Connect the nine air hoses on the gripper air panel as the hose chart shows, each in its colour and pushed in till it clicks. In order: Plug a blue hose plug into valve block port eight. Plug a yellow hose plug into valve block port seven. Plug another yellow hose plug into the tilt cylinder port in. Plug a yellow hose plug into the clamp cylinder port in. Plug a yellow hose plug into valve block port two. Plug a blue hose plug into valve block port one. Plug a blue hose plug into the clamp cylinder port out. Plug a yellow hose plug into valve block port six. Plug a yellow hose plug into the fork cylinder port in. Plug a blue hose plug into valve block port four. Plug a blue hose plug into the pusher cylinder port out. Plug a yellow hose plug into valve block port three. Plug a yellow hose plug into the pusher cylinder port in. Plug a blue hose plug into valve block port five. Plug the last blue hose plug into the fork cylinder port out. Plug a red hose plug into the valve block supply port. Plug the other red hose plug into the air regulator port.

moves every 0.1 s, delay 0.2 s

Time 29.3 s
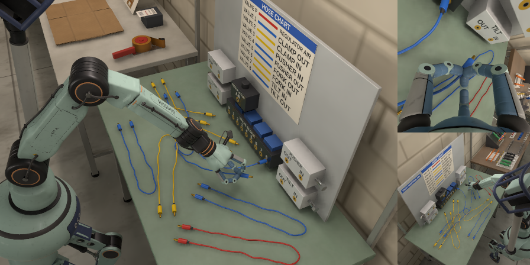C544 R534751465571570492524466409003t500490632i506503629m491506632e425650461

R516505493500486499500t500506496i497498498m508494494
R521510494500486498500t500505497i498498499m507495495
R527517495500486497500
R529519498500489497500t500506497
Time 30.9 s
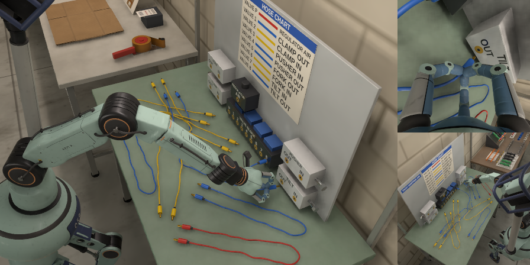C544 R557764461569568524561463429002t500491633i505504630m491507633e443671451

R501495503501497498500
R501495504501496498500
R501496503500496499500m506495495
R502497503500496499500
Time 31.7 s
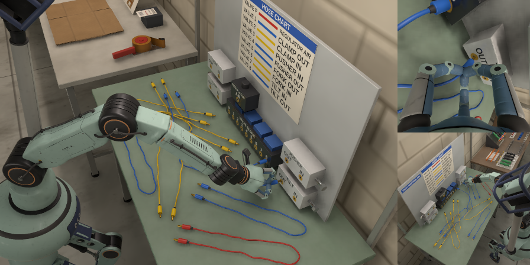C544 R559761464569565531565462435002t500491633i505504630m491507633e443671450

R504503499
R504502499
R503502500
R503501501
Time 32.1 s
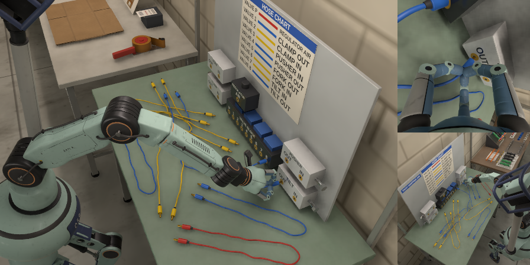C544 R560763463569566531565462435002t500491633i505503630m491506633e445673450

R503500502
R503500502t500506496i497498498m508494494
R503500502t500507496i496497498
hold
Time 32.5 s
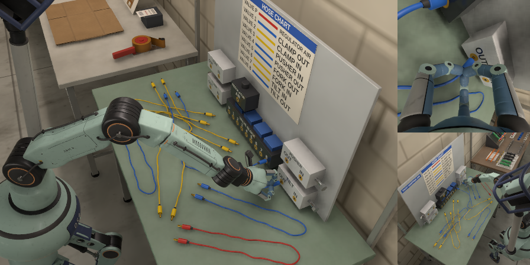C544 R561763463569565531565462435002t500490633i505503630m491506633e445674450

hold
R505500503t500508495i495497497m510493493
R508500504t500509494i494496495m512492491
R508501505i493496495
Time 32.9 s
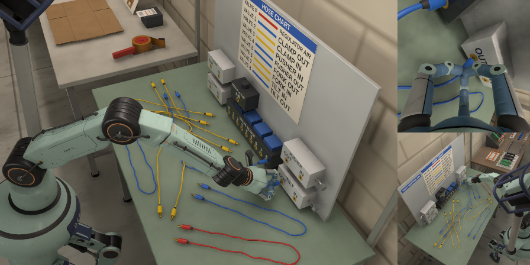C544 R561763463569565531565462435002t500490633i505503630m491506633e445674450

R508500505t500510493m512492490
R509500505
R510500506
R510501506
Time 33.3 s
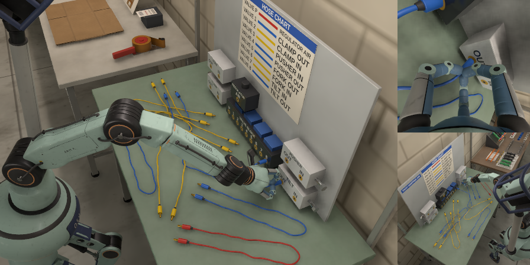C544 R563763464569566531565462435002t500490633i504503629m490505633e446676450

R508501505
R508500505
R509500506
hold
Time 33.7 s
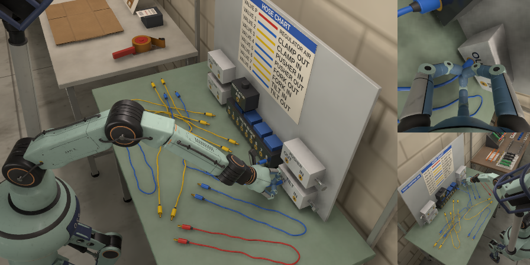C544 R564763465569566531565462435002t500489633i503502629m489505633e447677450

hold
R504500504t500511494i495497497
R500500502t500507495i499499499m510496494
R499500502t500499498i506503502m502500498
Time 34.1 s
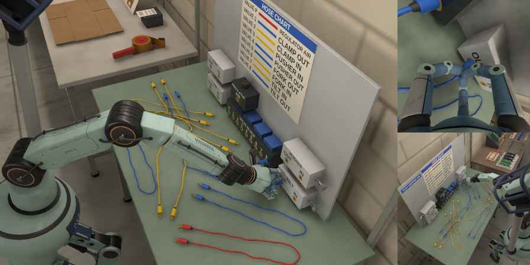C544 R564763465569566531565462435002t500489633i503502628m489505633e447677451

R499500502t500494499i511505503m497503499
R498498501t500493500i511506504m495503500
R495495500t500494501i507504503m495503500
R492489497
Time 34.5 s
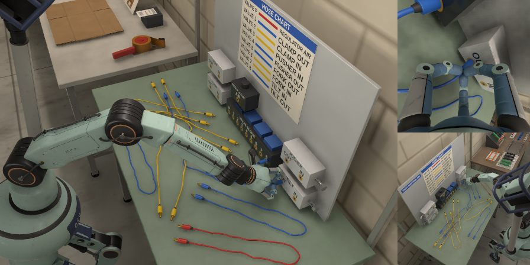C544 R564763465569565531565462435009t500487632i510506631m488507632e447676451

R490484496t500497500i503502500m497502500
R486478497t500498500m499501500
R483472501500501500500i502501500
R479469511501504500500
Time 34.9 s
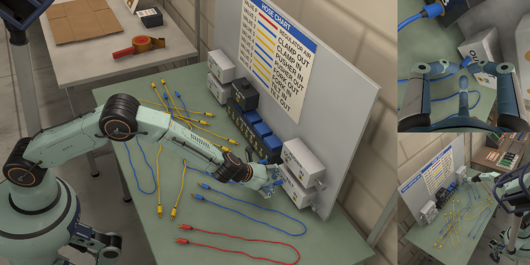C544 R561759464569565531565462435019t500482633i515508633m484509632e444672450

R477471522502507500500
R478477531501509500500
R480484537501511500500
R484491536501511500500
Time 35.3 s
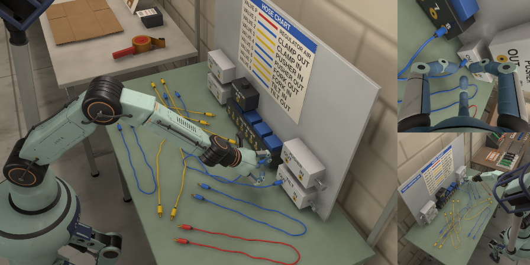C544 R552746468571564528561462430022t500481633i516510633m484510633e434659453

R487496532501509501500
R489499528501508502500
R491501522501506502500
R494502517500504501500
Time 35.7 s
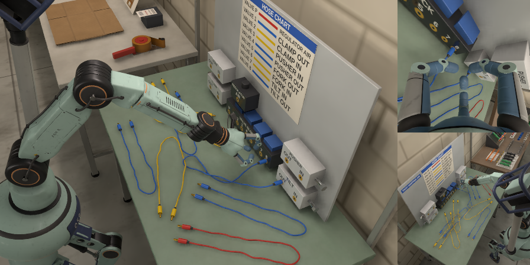C544 R544741485575565517549464420022t500481633i516509633m484510633e427652461

R495502514500504500500
R495502514500504500500
R495502514501503501500
R495502514500504501500
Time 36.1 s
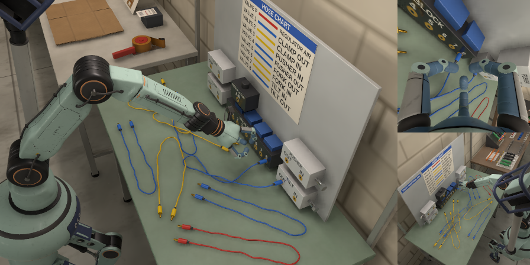C544 R542741492575565512543465417022t500481633i516509633m484510633e426651466

R491505524500507502500
R487509537500509504500
R485512543500511505500
R484516544500512505500
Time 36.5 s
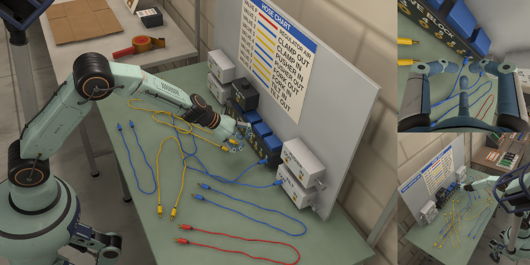C544 R538743501574567506537467413022t500481633i516509633m484510633e425652470

R485522542499511506500
R487526541499510506500
R491528533499508505500
R495530525498505505500
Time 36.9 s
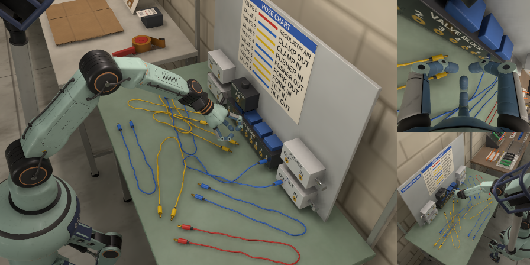C544 R531752519568573493525469408022t500481633i517509633m484510633e427657482

R499527514
R502521506499501502500
R503514501
R502509500
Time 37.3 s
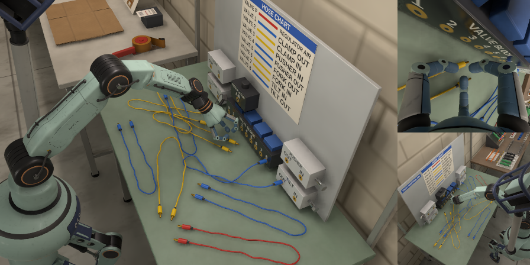C544 R530763528563577488521468407022t500481633i517509633m484510633e431667492

R501505499
hold
hold
R500500500
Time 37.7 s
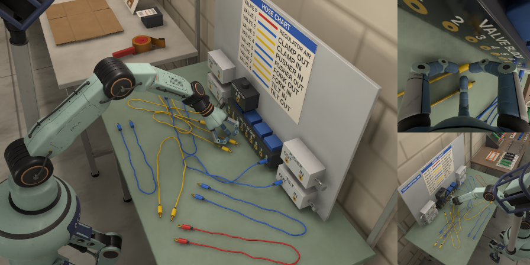C544 R530767528562577487520468407022t500481633i517509633m484510633e433670493

R500502500500501500500
R500504500500503500500
R501505500
R502505499
R501505499
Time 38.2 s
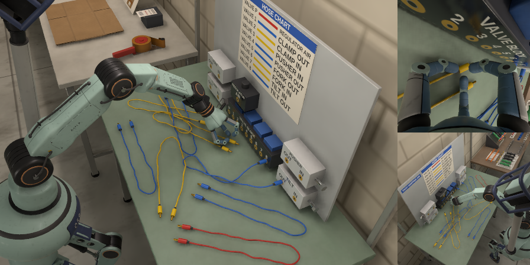C544 R530768528561578486518468407022t500481633i517509633m484510633e433671494

R500505499
R500506500
R500506500
R500506500
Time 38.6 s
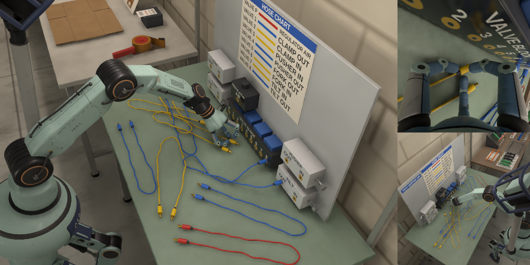C544 R531770528562577485518468407022t500481633i517509633m484510633e434673494

R500500500
hold
hold
hold
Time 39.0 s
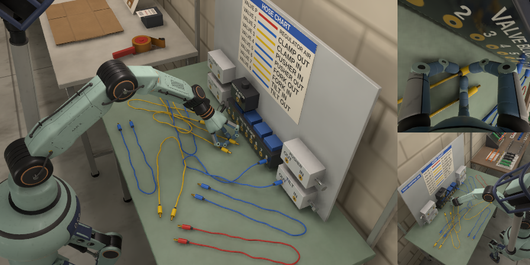C544 R531771528561578486518469407022t500481633i517509633m484510633e435673494

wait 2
Rt500501500i499499500m501499500
R500501500t500505500i496498500m504497500
R500502500
Rt500505500i496498500m504497500
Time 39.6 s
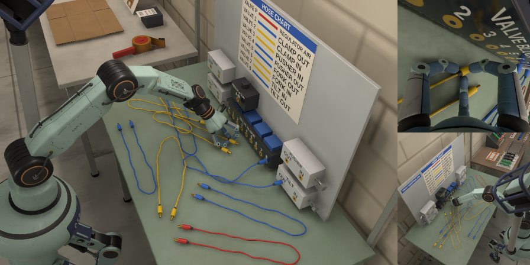C544 R531771528561578486518468407021t500482633i516509633m484509633e435673494

Rt500504500i496497500m504498500
Rt500499500i496497500m500500499
Ri496497500m499500499
Rt500502498i497498497m504497497
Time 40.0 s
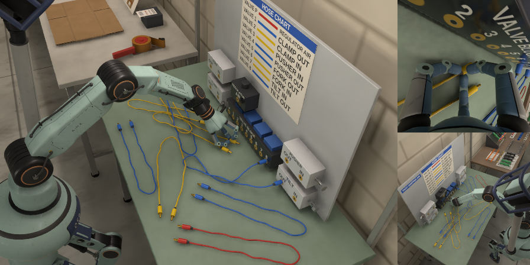C544 R531772528561578486518468407012t500487633i512507633m488507633e435673495

R501502500t500505498i495498496m506496497
hold
Rt500505498m507496497
Rt500505497i496498498m507496496
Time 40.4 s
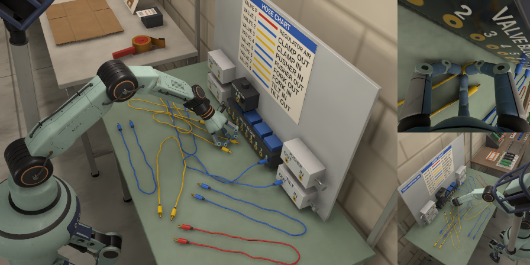C544 R531772528562577485518468407010t500486633i510505631m488507633e435674495

Ri496497498m508495495
Rt500506496i495497497m508494494
hold
Rt500507496i495497498m509494494
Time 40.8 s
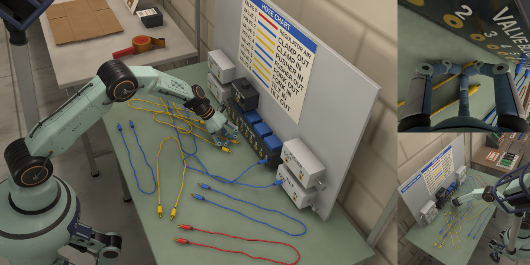C544 R531772528562577485518468407009t500487633i508505630m488508633e435674495

Rt500507495i495497497m510493492
R500500500t500508495i495497498m511493492
R500499500i495497498
R501497499499500497500t500507495i497498499m510493493
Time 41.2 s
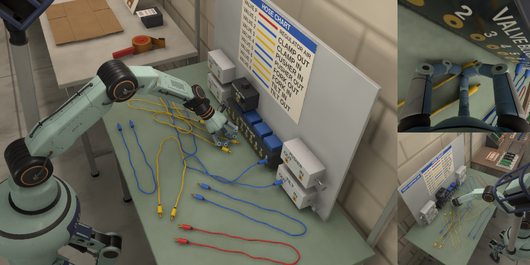C544 R531772528562577485518468407007t500487633i506504628m488508633e435674495

R500494499498500493500t500504498i499499501m506495496
R499492500497500488500i499500501m505496497
R499490501497500486500t500505498i498499500m506495496
R499485500498500491500t500504498i499500501m505496497
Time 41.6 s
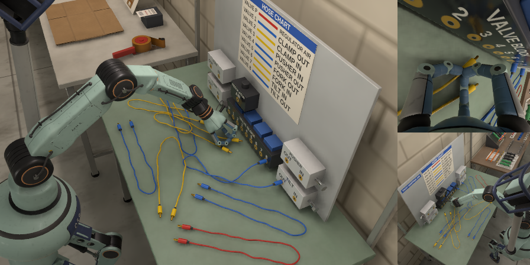C544 R531770527567573484516465408002t500489632i505503628m491506632e434673495

R499480497499499496500t500505497i498499499m507495495
R498475489498497499500i497498499
R497473482496494500500t500506497
R496473473493490500500t500506496i497498498m508494494
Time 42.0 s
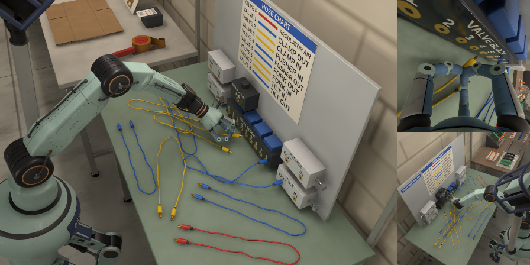C544 R530762527575564483512461409002t500490633i505503629m491506633e431669495

R495478467490487500500
R496485463489485500500t500506496i497498498
R498492463488483500500i496498498
R501499464488483500500t500507495i495497497m509494493
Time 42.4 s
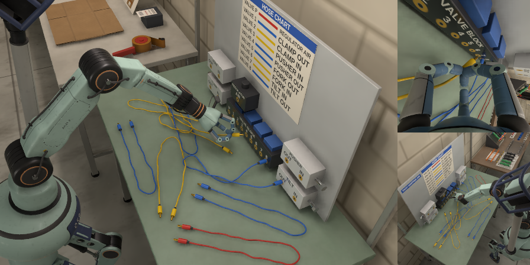C544 R529752514578562488527451417002t500490633i505503629m491506633e426658486

R505504466489484500500t500508494m510493492
R512511469490485500500t500507495m509494493
R518518474491487500500t500506496i497498498m508495494
R522522484493491500500
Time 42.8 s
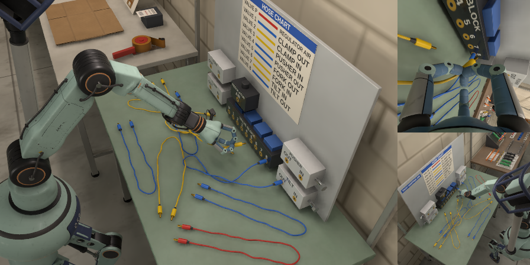C544 R530752499580560497545437436001t500490633i504503630m491506633e424652475

R523521494496495500500
R519517501i496498498m509494494
R514512503t500507495i495497497m510494493
R509507503t500507496i496498498m509494494
